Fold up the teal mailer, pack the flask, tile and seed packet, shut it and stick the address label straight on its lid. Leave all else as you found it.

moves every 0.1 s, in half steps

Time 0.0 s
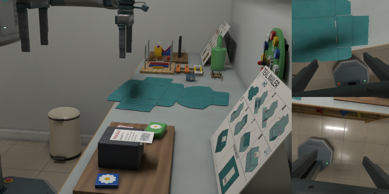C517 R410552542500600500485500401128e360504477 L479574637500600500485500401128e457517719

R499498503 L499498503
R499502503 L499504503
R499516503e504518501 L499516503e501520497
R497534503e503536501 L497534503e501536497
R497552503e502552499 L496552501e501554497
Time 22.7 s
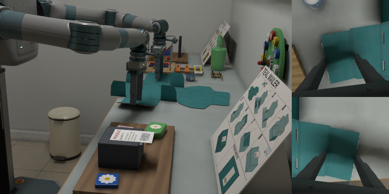C517 R492617608498600491475491403080e449541542 L521617724502600508476509403080e449545767

R505444536519498494500 L487444460480500504500
R507448542522498495500 L487450454480500504500
R508456550520500496500 L485458448480500504500
R509464554520500496500 L486466444483502505500
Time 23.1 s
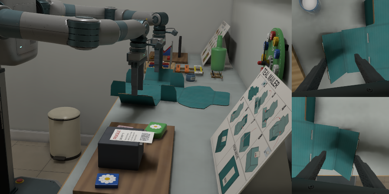C517 R493608614500600500476500403079e449538541 L519608718501600500476500403079e449543767

R510472558516500497500 L485474440485502505500
R511482560514500498500 L484482438487502504500
R511492561512500498500 L484492438489500504500
R510496558 L483496440490500503500
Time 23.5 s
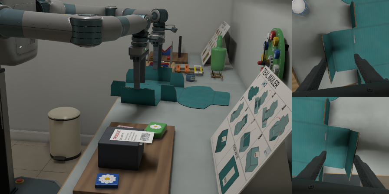C517 R496604623501600505476505403078e451537546 L517604709499600495476495403078e451542765

R508490546508500498500 L487488452
R503476528 L490474468
R500456515502500499500 L495454483497502499500
R497444505498500501500 L495442491503502497500
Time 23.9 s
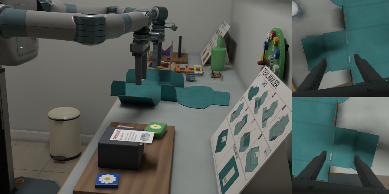C517 R497600628502600507476507403078e452535550 L516600704498600493476493403078e452541764

R496456501496500501500 L495454497
R496476499
L497492499
hold
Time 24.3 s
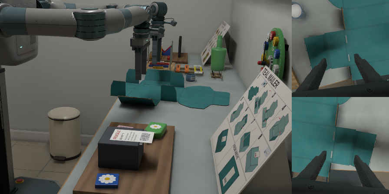C517 R497596628501600505476505403078e453532551 L515596704499600495476495403078e452539763

hold
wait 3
R497498497
hold
hold
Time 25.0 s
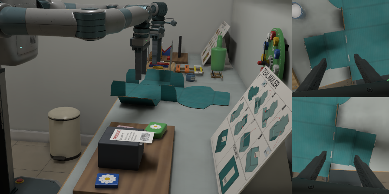C517 R497596628501600505476505403078e453532551 L515596704499600495476495403078e452539763

hold
R509494501500528500512 L460488481501500497460e494492508
R523490505499554503500 L423478464502498493460
R532486507499574503500 L394468450503500491460
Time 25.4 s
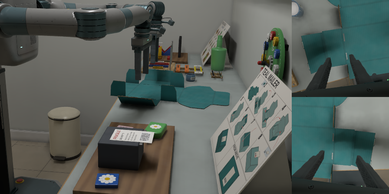C517 R498595629501600505464505407090e453531552 L511594701501600495476496403038e451537765

R534484508499582503500 L384466447503500489462
R534486508499582503500 L382466445503500491500
R536488507499582503500 L384470440501500491500
R536488507499582503500 L388480433501500491500
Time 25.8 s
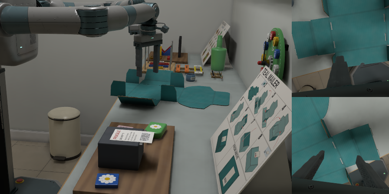C517 R505593630501600503424503435090e454529559 L491589692508600497476499403000e448535769

R536486507499582503500 L393492423499500490500
R534486508498582501500 L402508412499500490500e535500457
R534486508498582501500 L412520402497500490500
R536486507498582501500 L419528398497500490500
